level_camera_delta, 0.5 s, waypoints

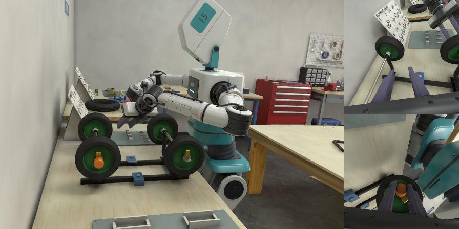R -35 399 1492, 63 55 -55, 74 -64 21, 31. L -172 332 1215, -47 61 64, 84 7 54, 41. Base. Camera 533, 2 22 98, 100 -8 0

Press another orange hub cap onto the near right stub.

R506500478500500500470 L500500500500500500500 B500499499
